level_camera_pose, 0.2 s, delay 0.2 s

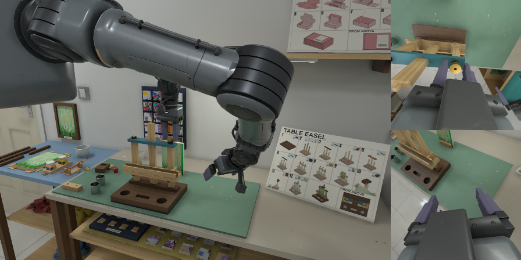R 87 401 819, -28 68 68, 92 0 39, 94. L -98 330 997, 0 100 0, 90 0 -43, 38. Base. Camera 605, 0 29 96, 100 0 0
R522600455472568568592500539094 L475582499500600500590500457038 B500500500

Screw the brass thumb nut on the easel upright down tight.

L475583499500600500593500537038
